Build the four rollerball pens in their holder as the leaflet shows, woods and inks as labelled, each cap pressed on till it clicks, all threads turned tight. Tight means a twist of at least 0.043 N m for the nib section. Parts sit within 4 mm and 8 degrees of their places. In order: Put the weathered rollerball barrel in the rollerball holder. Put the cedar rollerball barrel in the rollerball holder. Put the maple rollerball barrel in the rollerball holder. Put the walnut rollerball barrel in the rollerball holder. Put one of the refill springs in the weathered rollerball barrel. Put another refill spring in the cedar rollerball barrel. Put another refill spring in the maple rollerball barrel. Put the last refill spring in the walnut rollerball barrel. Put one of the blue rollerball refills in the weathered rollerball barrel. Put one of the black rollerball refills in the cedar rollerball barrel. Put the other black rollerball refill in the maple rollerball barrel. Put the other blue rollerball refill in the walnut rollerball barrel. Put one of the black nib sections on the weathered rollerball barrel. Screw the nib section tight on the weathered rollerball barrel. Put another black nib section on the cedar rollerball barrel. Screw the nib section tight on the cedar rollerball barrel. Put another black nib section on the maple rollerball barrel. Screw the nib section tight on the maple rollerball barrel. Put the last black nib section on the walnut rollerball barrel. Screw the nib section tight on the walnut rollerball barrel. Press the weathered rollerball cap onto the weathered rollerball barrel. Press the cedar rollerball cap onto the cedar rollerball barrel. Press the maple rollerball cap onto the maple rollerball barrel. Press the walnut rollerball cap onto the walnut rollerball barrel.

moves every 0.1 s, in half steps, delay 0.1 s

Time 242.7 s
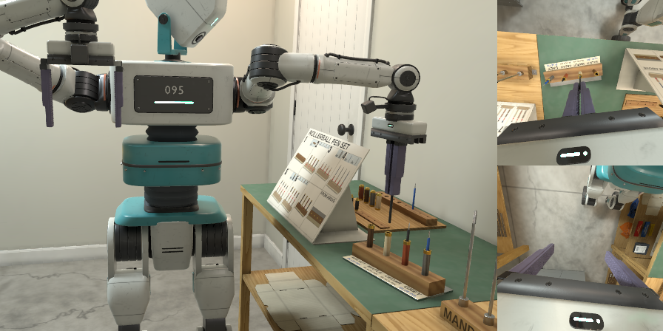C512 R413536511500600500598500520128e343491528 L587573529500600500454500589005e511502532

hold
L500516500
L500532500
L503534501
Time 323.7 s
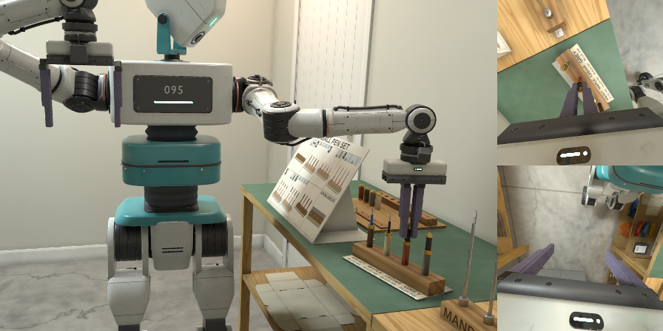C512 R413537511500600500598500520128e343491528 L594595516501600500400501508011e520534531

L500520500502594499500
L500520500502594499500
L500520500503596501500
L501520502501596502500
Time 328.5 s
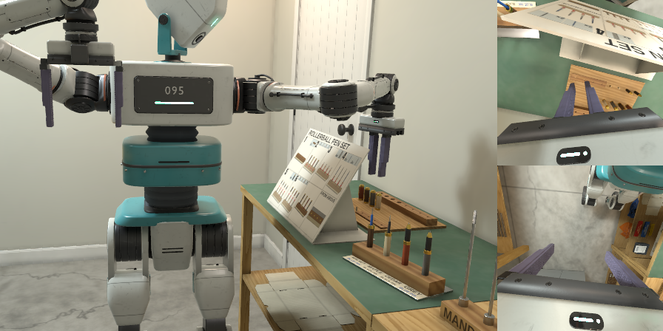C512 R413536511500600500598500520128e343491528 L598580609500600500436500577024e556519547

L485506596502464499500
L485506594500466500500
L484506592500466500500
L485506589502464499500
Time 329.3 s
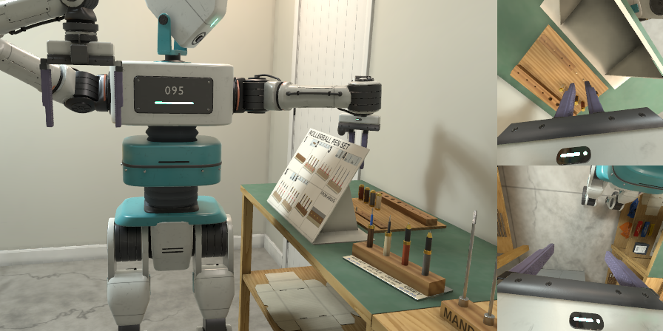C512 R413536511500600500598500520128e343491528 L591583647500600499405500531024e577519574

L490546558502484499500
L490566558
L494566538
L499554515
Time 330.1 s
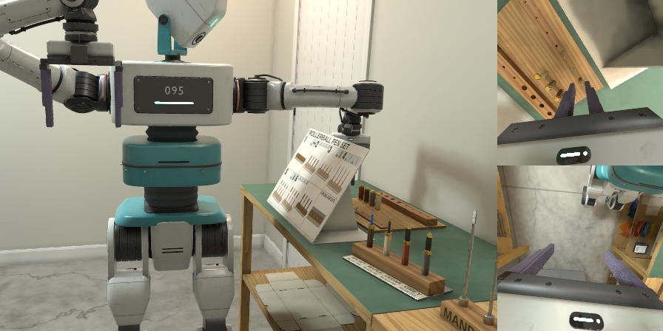C512 R413536511500600500598500520128e343491528 L589602662500600500402500518024e582521588

hold
hold
L499518498
L499536498
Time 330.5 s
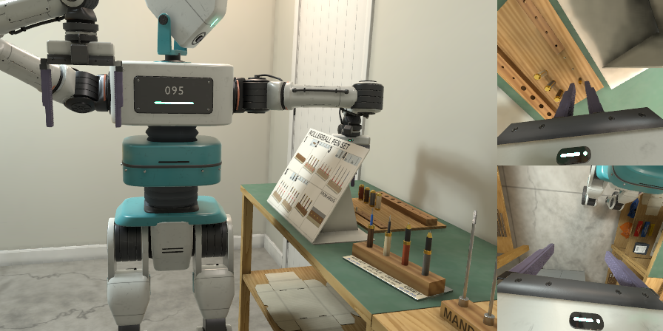C512 R413536511500600500598500520128e343491528 L589602662500600500402500519024e582521588

L500544500
L500544500
L500538500
L500530500
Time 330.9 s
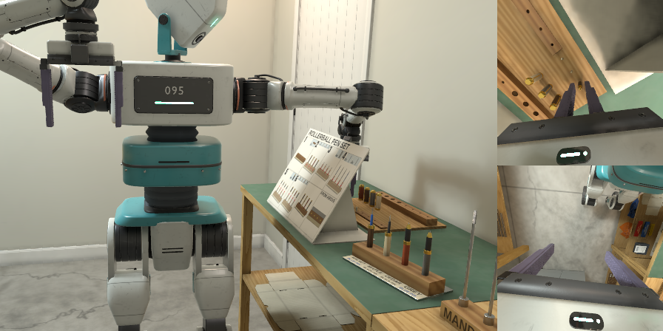C512 R413536511500600500598500520128e343491528 L589612662500600500402500518024e582522590

L500516500
hold
L500500500
L500500500500500500476
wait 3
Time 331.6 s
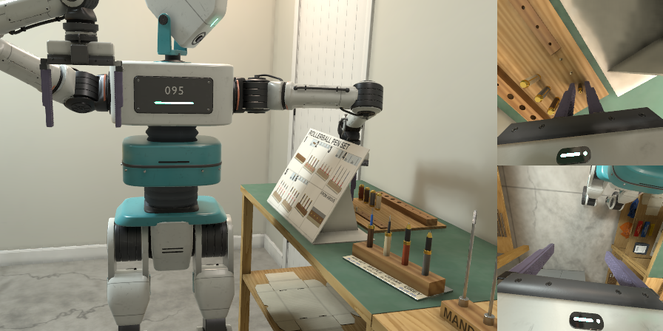C512 R413536511500600500598500520128e343491528 L589615662500600500402500519024e582522592

hold
hold
hold
hold
L500478500500494500500
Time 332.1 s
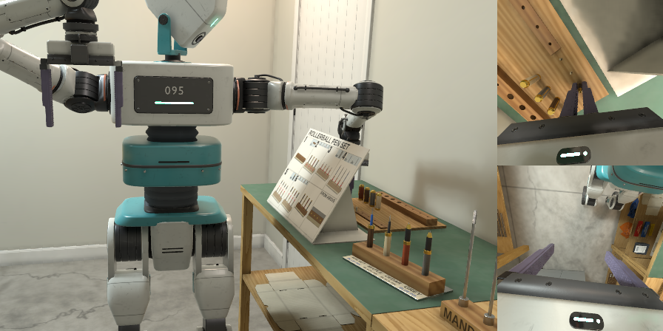C512 R413536511500600500598500520128e343491528 L589615662500600500402500519011e582522592

L500452500500488500500
L501424497500480500500
L502402493500474500500
L501394485498472501500
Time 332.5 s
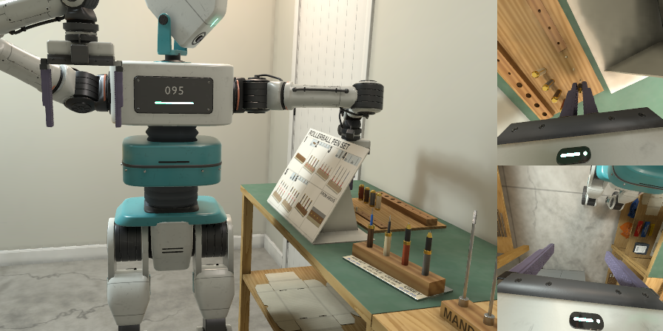C512 R413536511500600500598500520128e343491528 L589602662501600501400501507011e582521588

L502398474498472501500
L508414460498470501500
L511436444498468501500
L513464420499468503500
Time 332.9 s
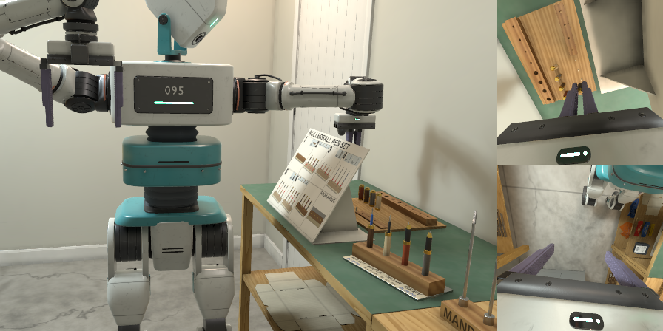C512 R413536511500600500598500520128e343491528 L590582655501600500401501484011e580520581

L516484402498470501500
L517494393500472500500
L518496391500474500500
L518496391498474501500
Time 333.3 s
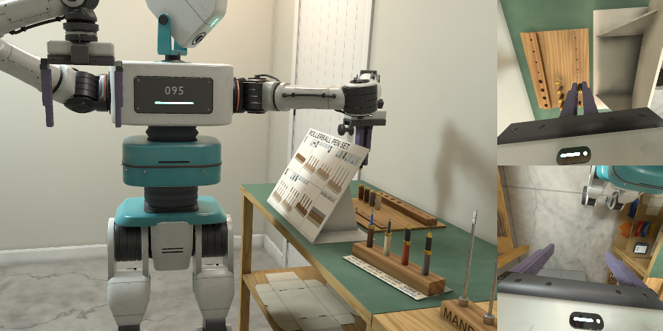C512 R413536511500600500598500520128e343491528 L594578633500600501407501463011e571520564

L518496391498472501500e439494432
L519494392498472501500e437480439
L518494391498472501500e437488445
L516494391499470498500e437502451
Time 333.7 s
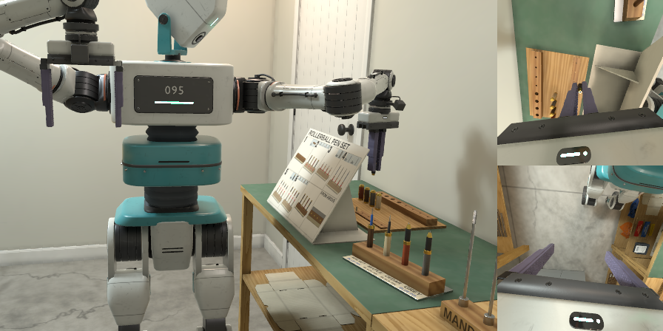C512 R413536511500600500598500520128e343491528 L598577609500600500417500444011e558519548

L513496392499470498500
L508494392498468501500
L503494389498466501500
L497496389497470499500
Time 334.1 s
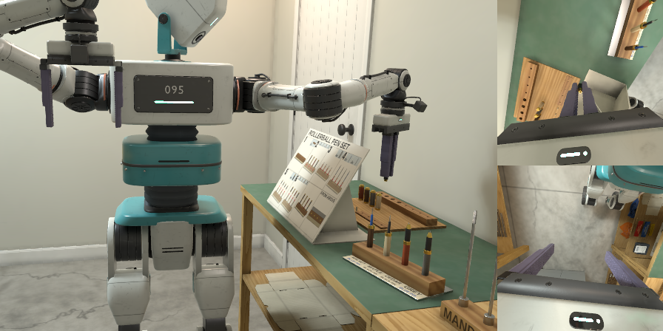C512 R413537511500600500598500520128e343491528 L600576588500600501430500428011e544520539

L491494391499474498500
L483494392500474500500
L478496391498474501500e439492480
L473496393498474501500e438470485
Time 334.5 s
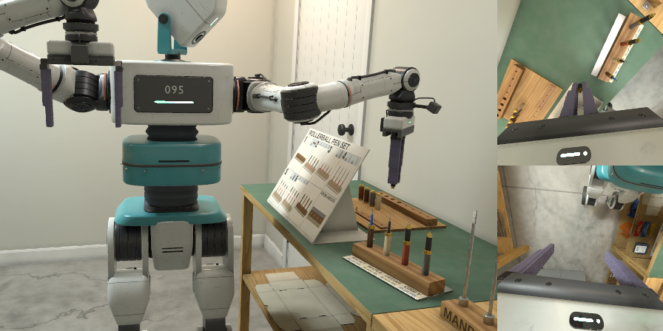C512 R413536511500600500598500520128e343491528 L598575563500600501447501415011e530521533

L468494397498474501500e441474488
L465494402499472498500e446494491
L467500408500470500500e456500494
L474512429498480501500e469508496
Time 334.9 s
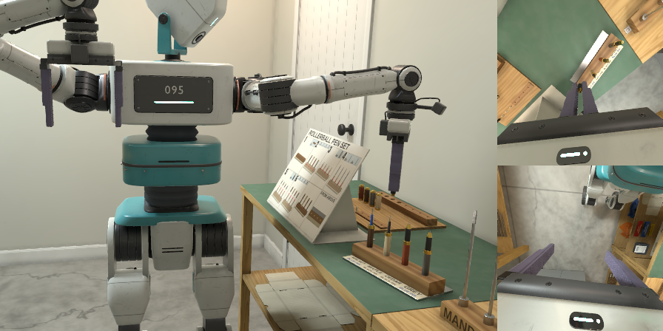C512 R413536511500600500598500520128e343491528 L591574540500600500466501406011e517518530

L482522453498490501500
L492524477
L498518494
L500510500
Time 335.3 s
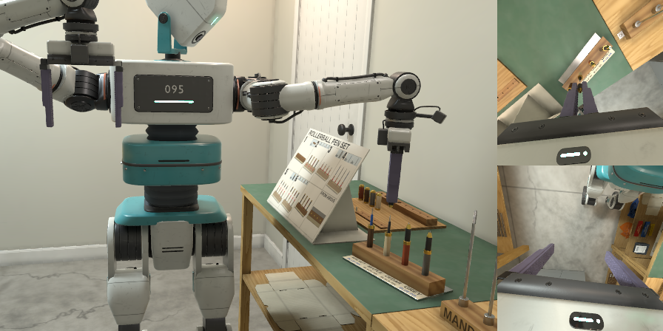C512 R413537511500600500598500520128e343490528 L587577529500600501475500403011e512520529

L500506500
hold
hold
hold
L501512502
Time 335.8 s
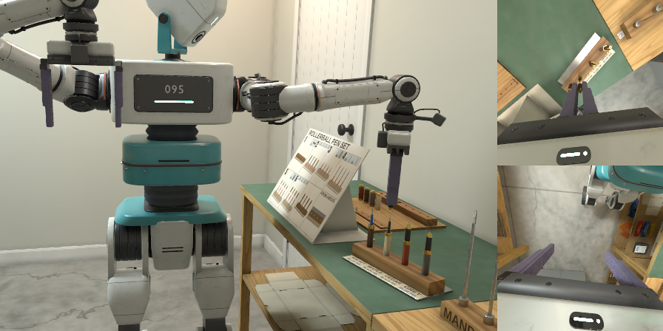C512 R413536511500600500598500520128e343490528 L587579529500600500475500403011e512521529

L501526502
L500536500
L499540498
L500544500
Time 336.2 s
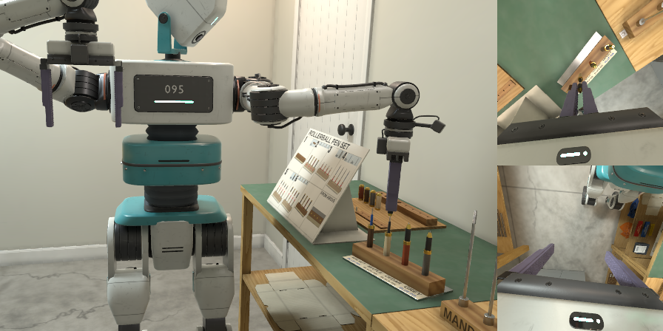C512 R413536511500600500598500520128e343490528 L587583529500600500475500403011e512524529

L500544500
L500536500
L500526500
L500514500
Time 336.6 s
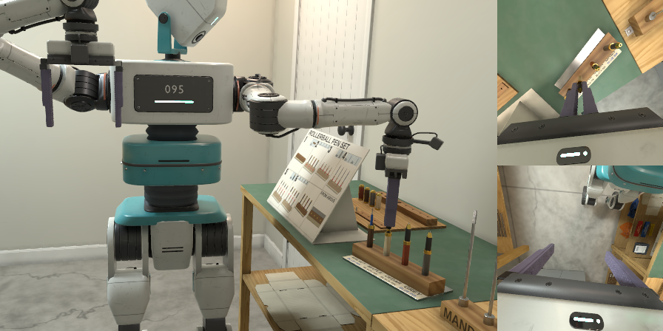C512 R413536511500600500598500520128e343490528 L587593529500600500475500403011e512528529

hold
hold
L500504500500546500500
L500504500500590500500e502498499
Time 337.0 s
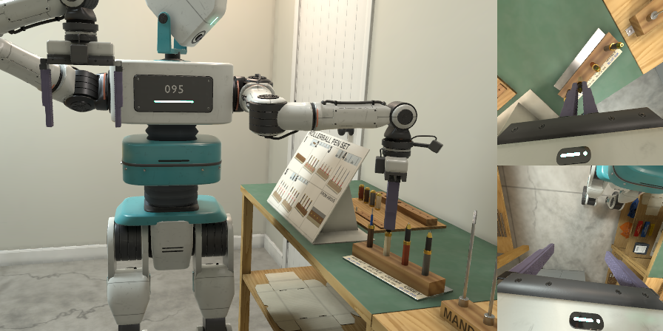C512 R413536511500600500598500520128e343490528 L587594529500600500471500404011e512529529

L500504500500606500500
L501504502500608500500
L501506502500608500500
L501506502500606500500
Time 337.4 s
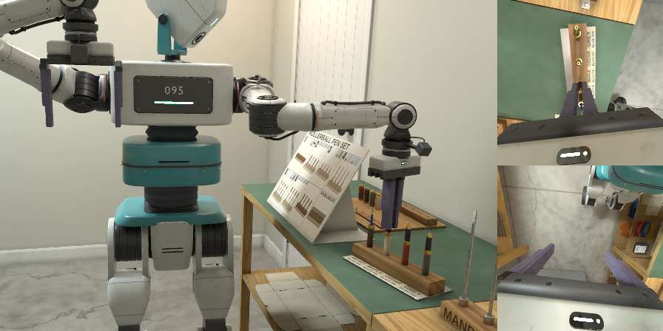C512 R413536511500600500598500520128e343491528 L587594529500600500416500445011e512530529

L500504500502606499500
L501504502502608499500e498506501
L501504502500608500500
L501506502500608500500
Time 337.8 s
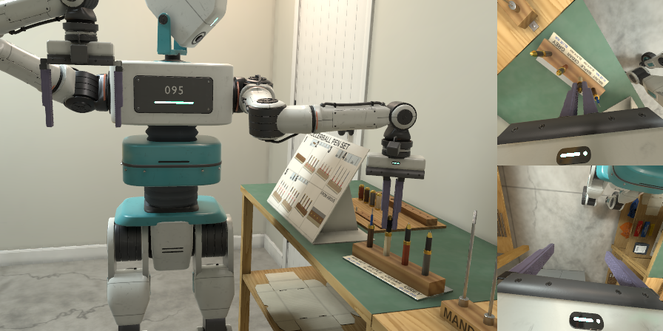C512 R413536511500600500598500520128e343491528 L587594529500600500403500523011e512531529

L503504501502608499500
L503504501502606499500e503508501
L503504501500606500500
L501504502500608500500
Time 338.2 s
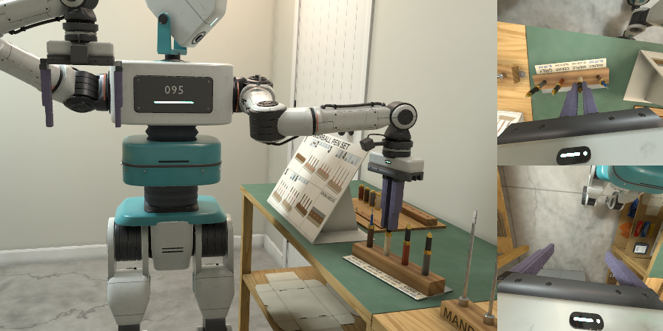C512 R413536511500600500598500520128e343491528 L587594529500600500458500591011e512533530

L500504500501608497500e498508501
L502506499501608497500
L502504499500608500500
L503504501500608500500
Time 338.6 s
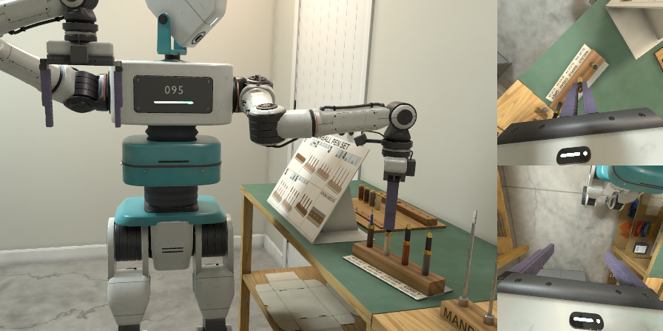C512 R413537511500600500598500520128e343491528 L587594529500600500537500593011e512535530

L502504499499608498500
L500504500499606498500e501510502
L500504500500606500500
L502506499500608500500
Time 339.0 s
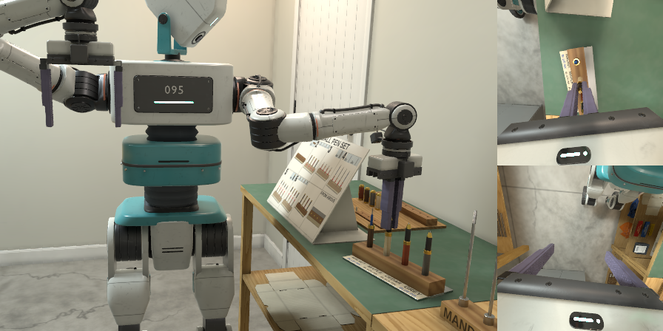C512 R413536511500600500598500520128e343491528 L587594529500600500593500537011e512537530

L502504499500608500500
L500504500500608500500e501512502
L500504500500608500500
L500504500500608500500
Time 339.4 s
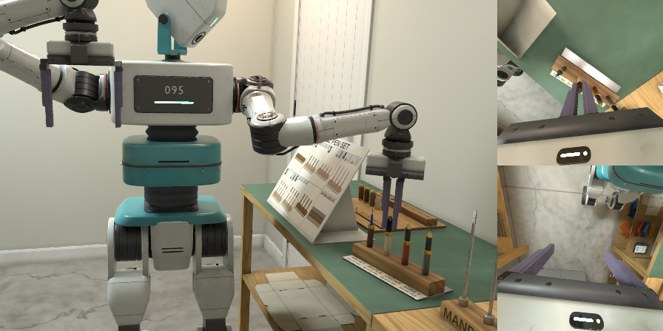C512 R413537511500600500598500520128e343491528 L587594529500600500594500467011e513540531

L500504500500608500500
L500506500500600500510e501512504
L500506500500562500500
hold
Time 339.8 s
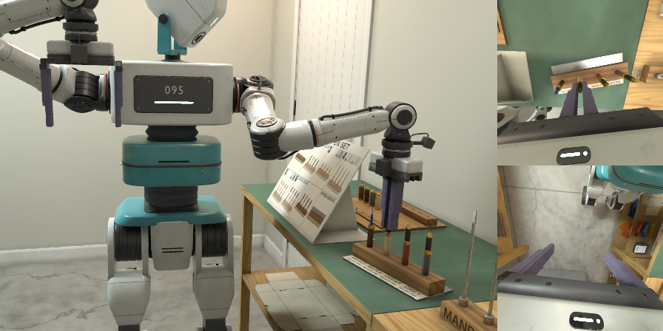C512 R413536511500600500598500520128e343491528 L587594529500600500538500408011e513543532

hold
hold
hold
L501498502500494500500
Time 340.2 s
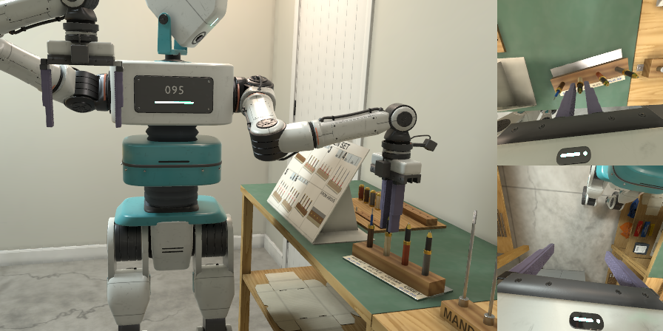C512 R413537511500600500598500520128e343491528 L587595529500600500535500406021e513544532

L500498500500456500500
L500498500500414500500
L500496500500396500500
L500496500500394500500
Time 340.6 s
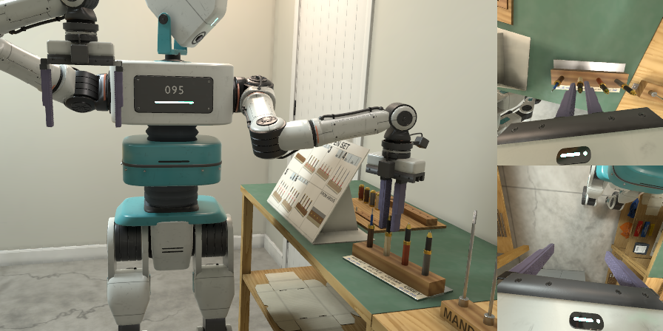C512 R413536511500600500598500520128e343491528 L587595529500600500571500430021e513542531

L500498500500394500500e496480495
L500500500500394500500
L500498500500394500500
L500498500500394500500
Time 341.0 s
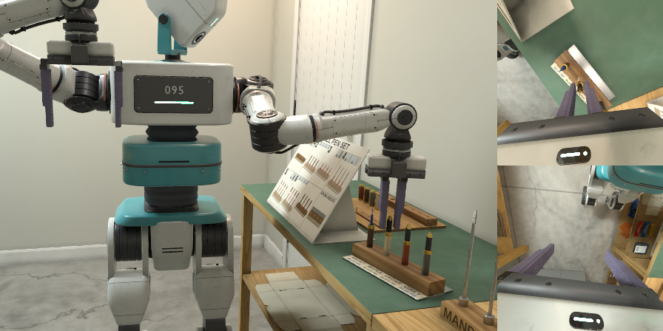C512 R413536511500600500598500520128e343491528 L587594529500600500600500503021e513539531

L500498500500394500500
L500500500500394500500e497484497
L500500500500392500500
L500500500500392500500
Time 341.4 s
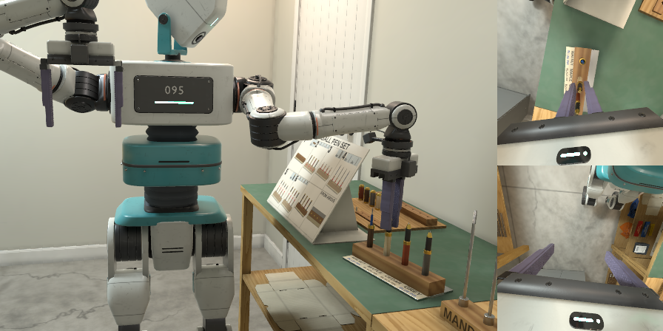C512 R413536511500600500598500520128e343491528 L587594529500600500566500575021e512536530

L500500500500394500500
L500500500500394500500
L500500500500394500500
L500500500500394500500e499486498
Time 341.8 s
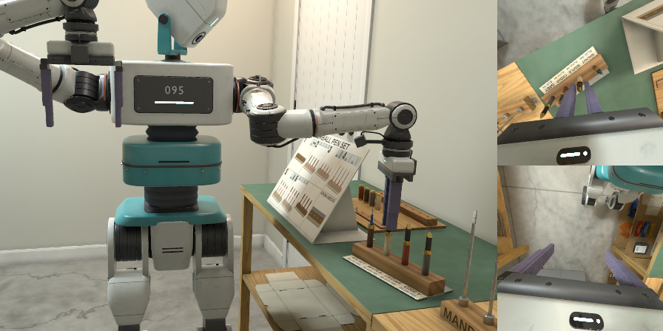C512 R413536511500600500598500520128e343491528 L587594529500600500491500600021e512534530

L500500500500394500500
L499500498498394501500
L500500500500394500500
L500500500500394500500
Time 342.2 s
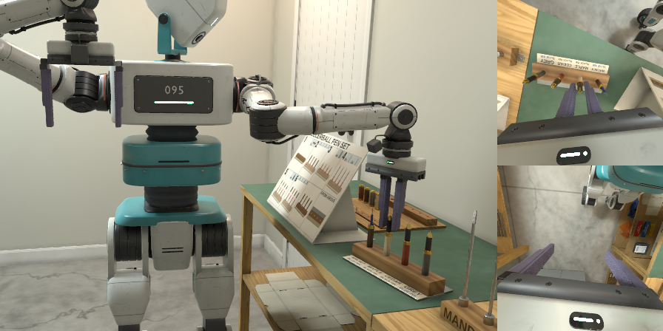C512 R413536511500600500598500520128e343491528 L587594529500600500422500562021e512532529

L500500500500394500500e497488499
L500500500500392500500
L500500500500392500500
L502500499499394498500
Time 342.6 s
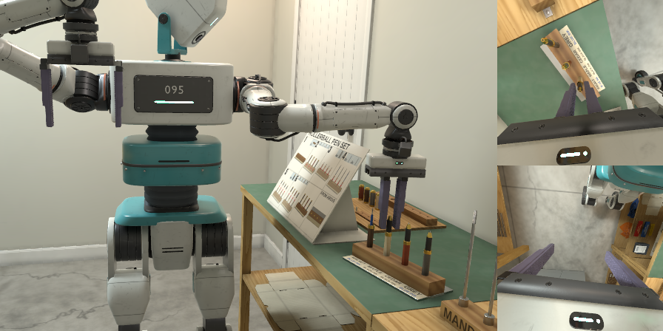C512 R413536511500600500598500520128e343491528 L587594529499600500400499495021e512530529

L502500499499394498500
L499500498500394500500
L500500500500394500500e497488499
L500500500500400500500
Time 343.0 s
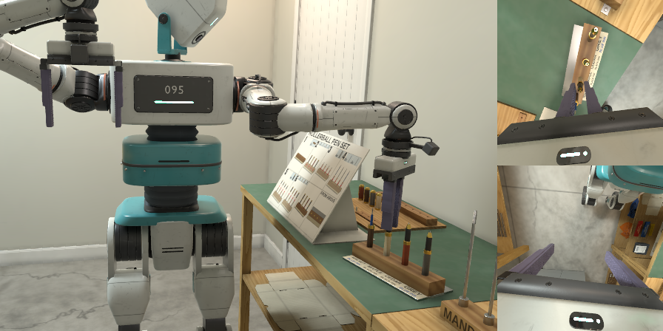C512 R413537511500600500598500520128e343491528 L587594529500600500443500418021e512530529

L498500501500438500500
hold
L500500500500498500500
L500500500500500500479
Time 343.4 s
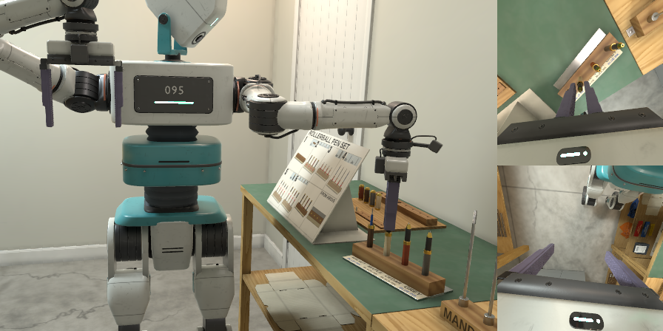C512 R413536511500600500598500520128e343491528 L587594529500600500477500403021e512529529

hold
hold
hold
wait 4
L502502499500516500500
